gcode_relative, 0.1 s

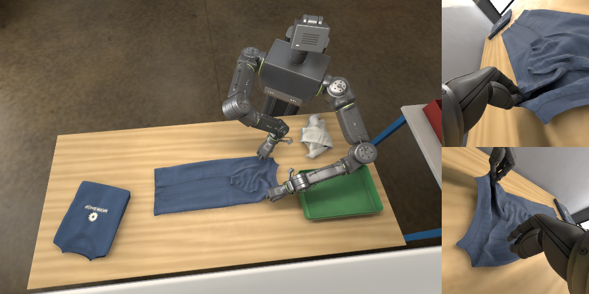R 368 37 71, 0 1 -100, 97 -25 0, 2, tips 10 34 103, 21 47 107, 1 49 107, -11 46 102, -24 49 93. L 545 140 66, 0 -1 -100, -62 78 -1, 0, tips 13 -35 103, 18 -43 106, 3 -43 105, -11 -38 103, -23 -40 92. Base. Camera 971 43 1320, -40 -18 -90, -42 91 1

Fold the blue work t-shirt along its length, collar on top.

T1 G91 G1 X-3.4 Y5.2 Z-3.3 A0.0 B0.0 C0.0 S40.6
T1 M100 (thumb) 0.7 -1.8 -0.1
T1 M100 (index) -0.6 1.8 -0.5
T1 M100 (middle) 0.5 1.6 -1.0
T1 M100 (ring) 0.9 1.9 -0.4
T2 G91 G1 X-2.5 Y4.9 Z-7.3 A0.0 B-0.2 C-0.3 S0.0
